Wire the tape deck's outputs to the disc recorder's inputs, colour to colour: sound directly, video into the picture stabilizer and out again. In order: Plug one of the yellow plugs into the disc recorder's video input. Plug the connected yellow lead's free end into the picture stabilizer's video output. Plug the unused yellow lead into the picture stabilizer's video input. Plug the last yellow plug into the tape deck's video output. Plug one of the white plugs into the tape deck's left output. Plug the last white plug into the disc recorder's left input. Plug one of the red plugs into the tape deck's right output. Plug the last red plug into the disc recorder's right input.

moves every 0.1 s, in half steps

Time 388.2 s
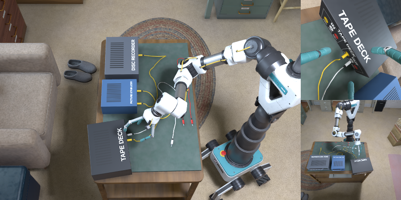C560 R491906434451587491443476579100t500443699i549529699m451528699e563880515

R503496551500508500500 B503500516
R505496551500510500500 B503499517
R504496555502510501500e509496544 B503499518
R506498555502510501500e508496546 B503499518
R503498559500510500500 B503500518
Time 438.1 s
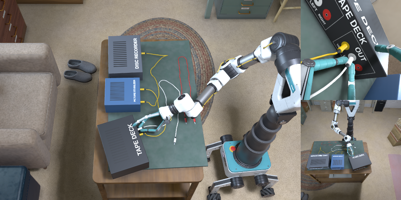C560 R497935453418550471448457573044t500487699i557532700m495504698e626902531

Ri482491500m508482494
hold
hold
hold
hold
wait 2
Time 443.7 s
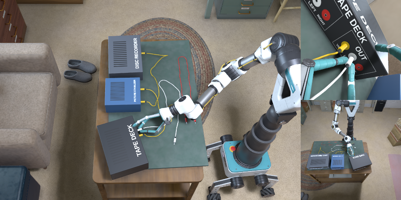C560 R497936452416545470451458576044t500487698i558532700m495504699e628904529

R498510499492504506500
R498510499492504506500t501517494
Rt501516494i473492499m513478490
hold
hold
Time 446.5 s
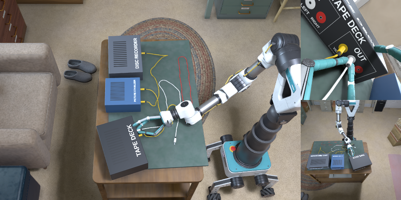C560 R494936450409529470460458581042t500487698i555531700m495504698e639911514

hold
R492510498498500499500
hold
hold
hold
R492508498t500510497i485495500m509489496
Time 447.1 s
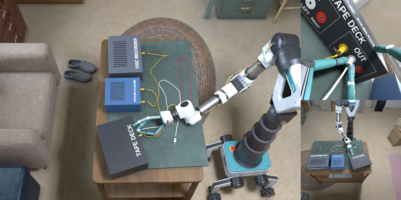C560 R494936450409528470460458581042t500487698i555531700m495504698e639911513

R492504498t500499500i499500500m500500501
R494502498i501500500m499500500
R496498499t500498500i499500500m497500500
R501494498t500498500i499501501
Rt500498500m498501500
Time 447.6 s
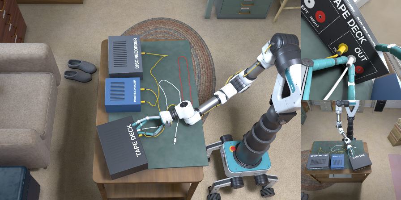C560 R493937450409529470460458582048t500485698i559533699m493505698e639911513

hold
Rt500499500i499500500
Rt500499500
hold
R502496499t500499500
R506494500
R512494501
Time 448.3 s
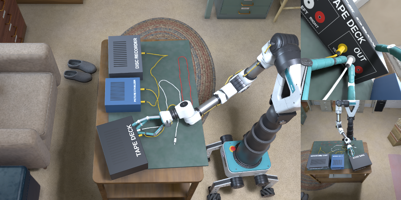C560 R494936450409529470460459582050t500483698i559533700m492506698e639911513

R518492503t500494501i499500500m495502501
R524494504t500488501i498499500m489505501
R529492506t500489501i497499500m485508501
R529484506501500498500t500493501i496498500m487507500
R527472507504500495500t500496501i496498500m492505500e494490552
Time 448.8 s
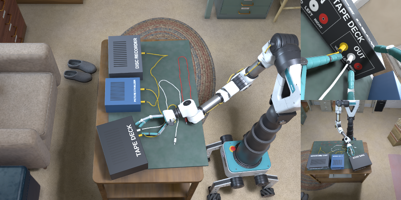C560 R498935452409529470460459582067t500470699i555532700m476514699e643911517

R525456509505502489500i496498500e472478573
R525438509507500481500i496498500
R529426506507500475500t500501499i496498500
R542416507508498471500t500505498i496498500
R549426511510498463500t500503499i496498500
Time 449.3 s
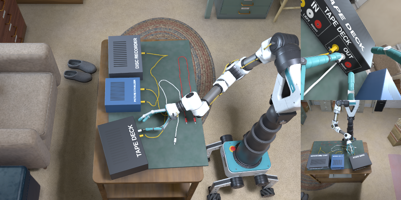C560 R504923454414543473455461580066t500469699i549528700m474515699e635906531

R548430513514498458500i496498500e428454551
R551432512516498457500i496498500e426454536
R555432513516498457500i496498500e428456520
R551440512514498462500i496497500e438462506
R539452511510500470500i496497500e451470499
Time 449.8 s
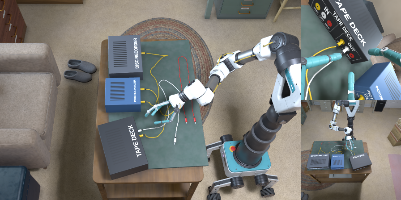C560 R514912457430567477444468576060t500469699i543525700m474515699e622897538

R528468505508500479500i496498500
R516480502i496498500
Ri496498500
Ri496498500
Ri496498500
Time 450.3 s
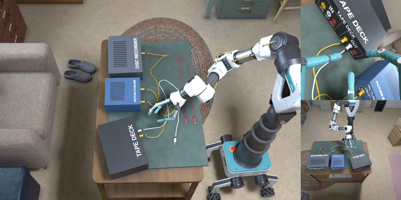C560 R517909458434572479442470576056t500469699i537522700m474515699e617895537

Ri496498500
Ri496497500
Ri497498500m499500500
Rt500490503i506503502m491505503
Rt500469505i523513504m473515505
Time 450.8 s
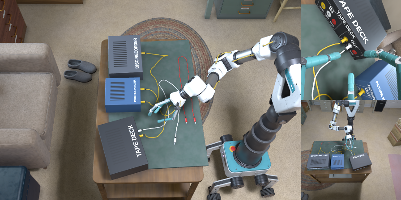C560 R517909458434572479442470576066t500462701i537521701m468519702e617895537

Rt500449502i539522502m457525502
Rt500450497i540523497m455526497
Rt500468495i526515495m470517495
Rt500487497i512507497
hold
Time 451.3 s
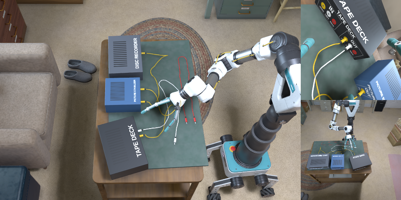C560 R517909458434572479442470576175t500404699i584548699m416548700e617895537

hold
R505500495501496498500t500503500i497499500m502499500
R510502494502492499500t500509500i492496500m507496500
R514504494503488497500t500512500i490494500m510494500
R517506492505486497500t500512500i490494500m509495500
R517506492505484497500t500511500i490494500m509495500
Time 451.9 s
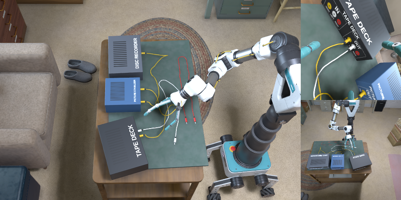C560 R519910457437574476437469571151t500419700i570541700m428541700e617894538

R519506491505482497500t500511500i490494500m509495500
R519506493505482497500t500511500i490494500m509495500
R519506491505482495500t500511500i490494500m509495500
R517506490505482495500t500511500i490494500m509495500
R517506490505482497500t500511500i490494500m509495500
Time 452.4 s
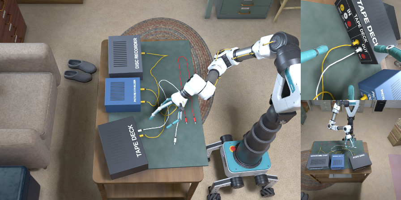C560 R523912456442576472428469563118t500436700i556532700m442534700e617893541

R517506490505482497500t500511500i490494500m509495500
R519506491505482497500t500511500i490494500m509495500
R519506491505482497500t500512500i490494500m510494500
R517506490505482495500t500512497i490494496m510494500
R517506490505484495500t500512486i490494486m510494499
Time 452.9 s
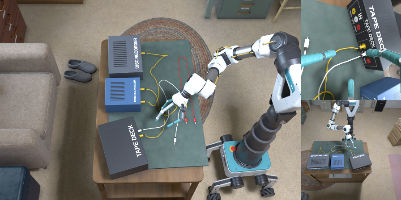C560 R527914453448579467420469551075t500458697i537521697m459524700e616891544

R517506490505484495500t500512474i490494475m510494487
R519508491505484497500t500511473i490495473m510494477
R519508491505482497500t500511483i491495483m510494471
R519508491505482497500t500511494i491495493m509495481e491484518
R517506490505482495500t500506499i495497499m509495491e489484516
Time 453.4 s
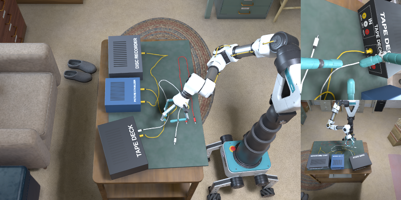C560 R530916452454581464414469540035t500478667i520512667m477513668e615889546

R517506490505482495500t500505500i496498500m508496498
R517506490505482497500t500504500i496498500m504498500
R519508491505482497500m504498500
R517506490505482497500t500502499i497498499m502498499
R517506490505482495500t500501500i499499500m501499500
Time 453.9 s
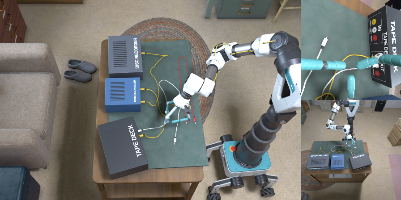C560 R534918450461584461409470527022t500483667i515509667m484509667e613887547

R517506490505482495500t500501500i498499500m501499500
R517506490505482497500t500504498i496498498m504498498
R517506490505484497500t500500501i501500501m501500501
R517508490505484497500i502501501
R517508490505482495500
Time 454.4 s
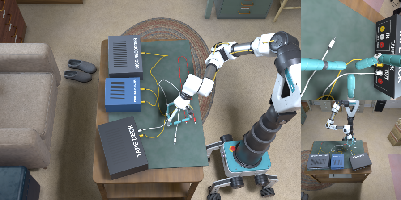C560 R537920448467586460406471516020t500484668i514508667m486509667e612885548

R518508488505482495500t500499500m499500500
R517506490505482497500
R520506489505482497500
R520506489505482497500
R518506488505482495500
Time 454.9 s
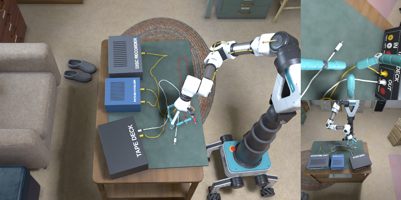C560 R541922446474588460404473503022t500483668i515509667m485509668e610884548

R515506490505482495500
R515508490505484495500
R515512492505484497500
R515516492505482497500
R512518493505482497500
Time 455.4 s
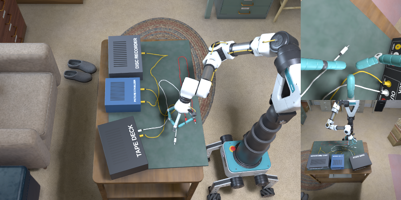C560 R544925445483590460403476489022t500483668i515509667m485509668e608883546

R510518492505484497500
R507516496505488497500
R505514495502492499500
R503512497502494499500
R502510499502494499500
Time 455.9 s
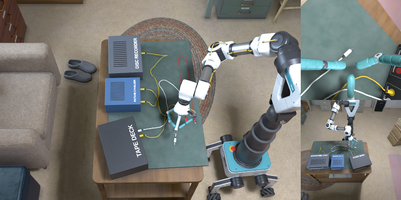C560 R546929444487591461404478481022t500483668i515509667m485509668e606882545

R502510499502494499500
R502510499502494499500
R503512497502494499500
R503512497502494499500
R501512498500494500500
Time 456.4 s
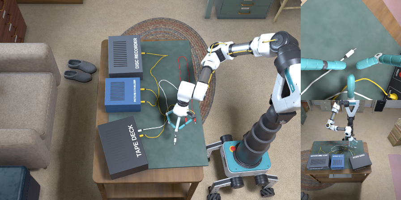C560 R546931444490592462405480477022t500483668i515509667m485509668e606882545

R501512498500494500500
R502512499502494501500
R502512499502494499500
R503512497502494499500
R501512498502494499500
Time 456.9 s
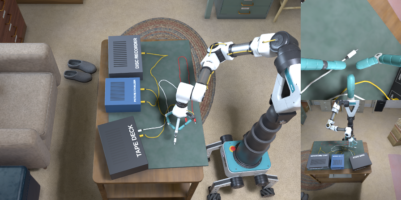C560 R546934444492592462406481473022t500483668i515509667m485509668e605882544

R501514498
R501512498502494499500
R501512498
R501506498500496500500
hold
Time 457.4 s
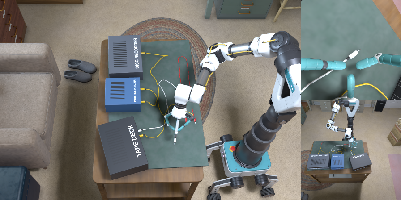C560 R546937444494593463407482469022t500483668i515509667m485509668e605882543

R502500499
hold
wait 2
R503510488
R502524476502502501500
R502540463
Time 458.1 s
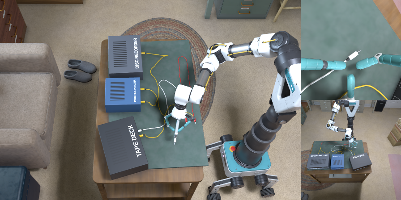C560 R546939443494593463407481469022t500483668i515509667m485509668e605883542

R501550459502504501500
R501550467
R501546480
R503540490
R504534495
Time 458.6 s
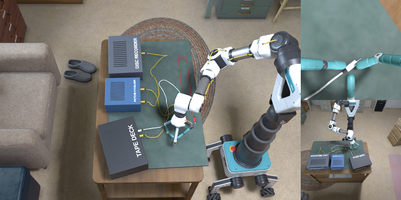C560 R545949437493593464406482471022t500483668i515509667m485509668e606887536

R503524497t500503498i497498498m503498498
R501516496t500502500i498499501m502499500
R504514495t500504501i497498502m504498501
R504512495t500504501
R504512495501500498500
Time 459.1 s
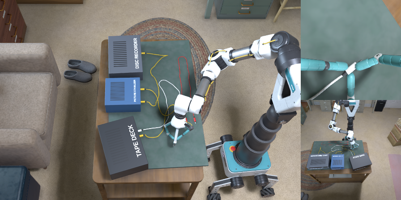C560 R545950436492593463406481471015t500487667i513508665m488507667e606887535

Rt500500501i498498503m500500501
Rt500499500
Ri498498503
hold
Ri498499503
hold
Rt500502499i499499502m503499499
Rt500505497i496498500m506497497
Rt500507496i493496499m509496496
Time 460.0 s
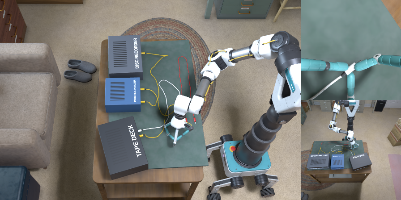C560 R545951436493593463406481471013t500488666i512507664m489506666e606887535

R506502500t500503498i496498501m505497498
R506484500i498499502e493490511
R504462499t500502499i501500504m504496498
R501440502t500503499m505495497
R499432512499504502500t500502500i501501502m503496498
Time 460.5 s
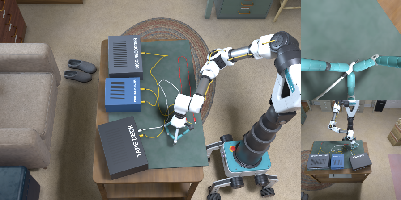C560 R545948436493593464406482471009t500489666i509505665m490506667e605886536

R496436528499506502500
R489448555499514502500
R481460584498520501500
R476470610498526501500
R474478626498530501500t500502500
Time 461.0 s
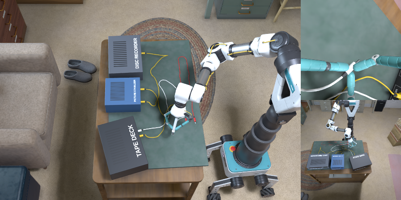C560 R543937446489592463404480479010t500489667i510506666m490506667e607883546

R471480635498532501500t500501500m503497498
R471480637497534503500i501500500m502497498
R470480639497534503500
R470480639499534504500e551462588
R468478639499534504500
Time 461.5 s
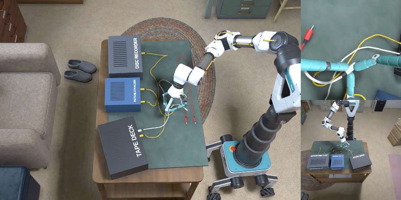C560 R536933474479591465402478502011t500489667i511506666m489506667e617878564

R469480637499534504500
R471480637499534504500
R471480637497534503500
R471478637497534503500
R469478637497534503500
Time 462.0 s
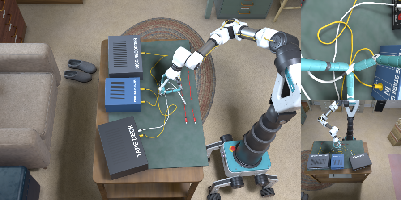C560 R528929506468590470407476528011t500489667i511506666m489505667e627869579

R469480637499534504500
R468480639499534504500
R469478637498534506500
R468478639498534506500
R469478637499534504500e526454534
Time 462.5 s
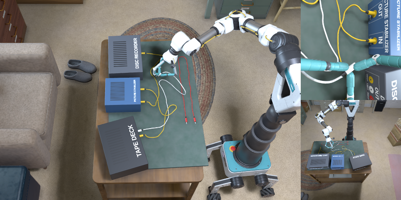C560 R521925535459589477417475550011t500489667i511506666m489505667e635861588

R469480637499534504500e521458529
R469478637499534504500
R469478637497534503500
R469478637497534503500
R469480637497534503500
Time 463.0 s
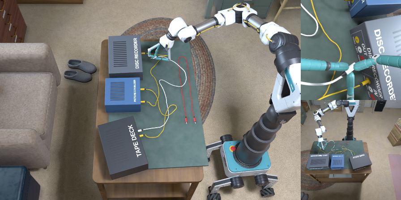C560 R514922564453587486432474568011t500489667i511506666m489505667e638853592

R471480629499534504500
R474480619499530504500
R478482602499526504500
R481484584499522504500
R488488561499516502500
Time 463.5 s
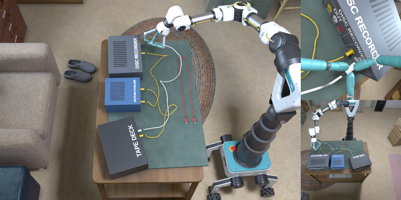C560 R508919588449586494447475581011t500489667i511506666m489505667e638851593

R493492533
R499494512502504501500
hold
R502496499m504498497
hold
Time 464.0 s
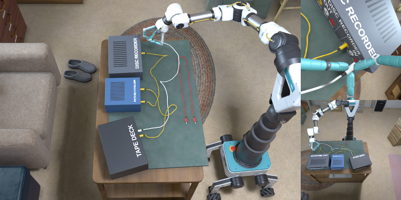C560 R507918593449586497451474583011t500489667i511506666m489505667e637852592

hold
hold
hold
R485502496i499500500
R466508497m504497497
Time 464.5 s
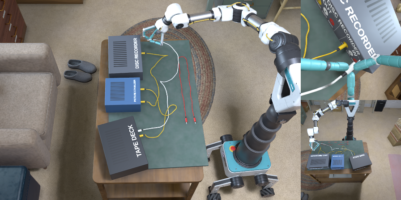C560 R507918593449586497451474583011t500489667i511506666m489506667e636852592

R445516495
R433522494
R441522494
R456524494
R476524496
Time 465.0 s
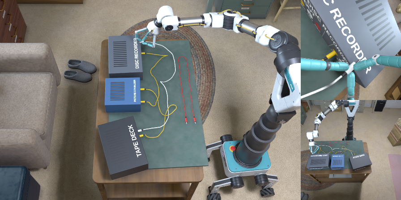C560 R494924593449586496451474583011t500489667i510506666m490506667e624859583

R490524497
hold
hold
Rt500502499m503496497
R502502499i499499500m504496497
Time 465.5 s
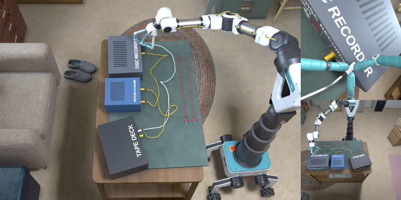C560 R493926593449586497451474583011t500489667i510506665m490506667e622860581

Rt500503499i498499500m505495497
hold
R503506497498500508500t500502499i499499500m503497498
R505510495498500522500t500499500i500500501m501500500
R505514495496500536500i501501500m499501500
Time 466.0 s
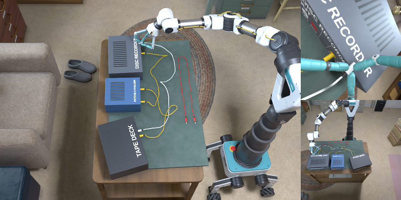C560 R493926592443582496453471583011t500489667i510506665m490507667e624861582

R507516496497500543500t500498500i502501500m498501500e574522526
R505514495496500538500t500497500i502501501m497500500
R505508495496500530500t500498500m498500500
R506504493499500520500t500504501i503501504m503498501
R505504495498500516500t500504501
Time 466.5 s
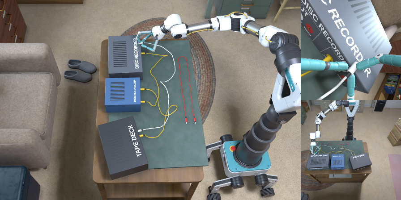C560 R492926592426568495460463584016t500489667i516510666m489506667e636864586

R504502495499500512500t500504501m504498501
Rt500501498i496497499m502498498
Rt500501498i494496498m503498497
hold
R505492497499500502500t500502498
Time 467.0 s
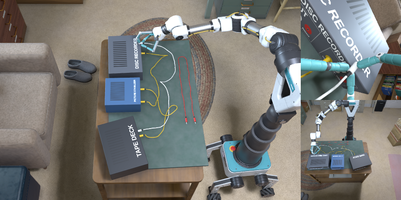C560 R492926592424564495462462584014t500490666i517510667m491505666e638866586

R507482498500500506500t500503498i493496497m503499498
R516474500499500512500
R531472500499500518500t500505498i493496497m506497497
R551482502499500525500t500505498i495497498m507496497
R576502502498500531500t500505498m507495497
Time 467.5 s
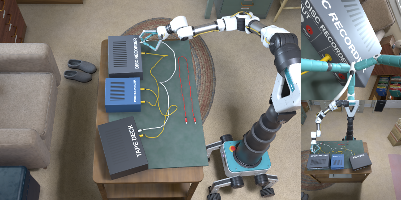C560 R496922593417556495466458584007t500492665i512507666m493504666e646866588

R578536503497500534500t500505498i494497498
R559572504497500534500t500506497i493496496m507495496
R534588503498500529500t500507496i491495495m508494495
R516582500500500523500t500505497i492496496m507495496
R509558498500500515500t500503499i494497497m505496497
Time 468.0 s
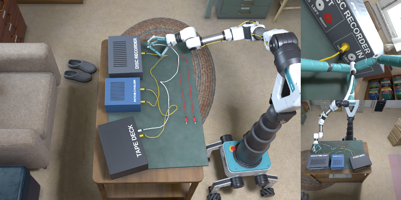C560 R505935593408538494475454585006t500493665i512507666m493504666e658879582

R505530497
Rt500505498i493496496m507496496
hold
hold
hold
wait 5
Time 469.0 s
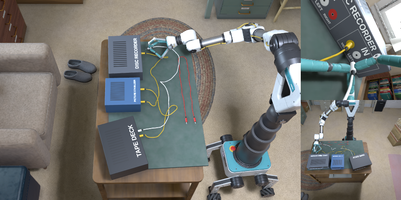C560 R505938593407536494476453585006t500493665i512507666m493504666e658881580

R495496495499504504500
R489496495500508508500
R481498493499512512500
R479500494498514514500
R479500494498514514500
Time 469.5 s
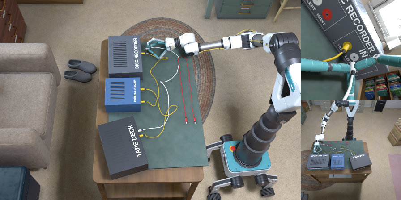C560 R501938593405530499484453587006t500493665i512507666m493504666e657888573

R481500495499512512500
R485498494500510508500
R489498495
R493498496
R494496498
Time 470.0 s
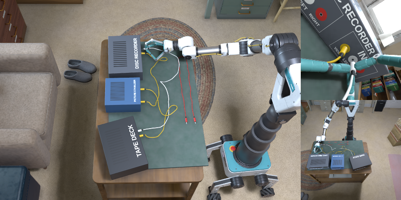C560 R498938593404526504491453588006t500493665i512507666m493504666e654895564

R495496496
R493496496
R493496496
R492496498t500506497i492495496m508496496
Rt500507497i490495495m509495495
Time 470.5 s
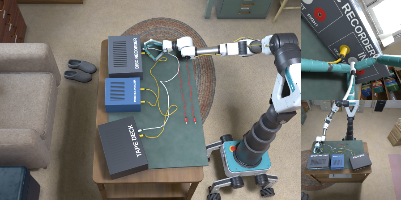C560 R497938593404526504491453588006t500493665i512507666m493504666e652895564

Rt500508496i489494494m510494494
Rm511494494
Ri488493494
hold
hold
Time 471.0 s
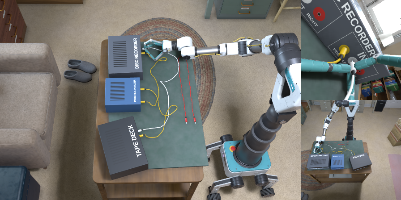C560 R497938593404526504491453588006t500494665i512507667m493504666e652895564

R499500496501498498500
R497502497501496498500
R497506497501494496500
R497508497500494494500
hold
